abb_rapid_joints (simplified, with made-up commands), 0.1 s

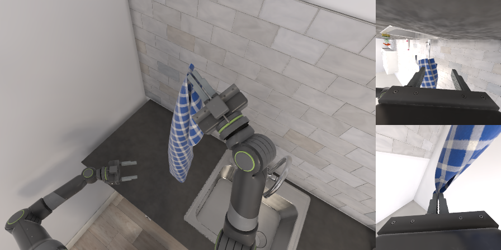R joints 112 7 47 73 -54 -50, 608 136 964, 33 92 20, -75 39 -54, 3. L joints -11 62 106 145 -33 -87, 489 358 311, 71 -70 -9, 71 71 0, 66. Torso joints 760. Camera 313 -25 1267, 49 28 -83, 56 -83 6
T_ROB_R: MoveAbsJ [111.9,7.2,46.9,73.5,-53.9,-50.0], v10, fine, tool0;
T_ROB_R: g_MoveTo 3.4;
T_ROB_L: MoveAbsJ [-10.8,61.7,106.4,145.1,-33.1,-87.2], v10, fine, tool0;
T_ROB_L: g_MoveTo 66.0;
Set_torso [760.3];

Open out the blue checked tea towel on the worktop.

T_ROB_R: MoveAbsJ [111.4,9.2,46.6,81.5,-57.2,-60.0], v400, fine, tool0;
T_ROB_R: g_MoveTo 5.6;
T_ROB_L: MoveAbsJ [-10.8,61.7,106.4,145.0,-33.1,-87.1], v10, fine, tool0;
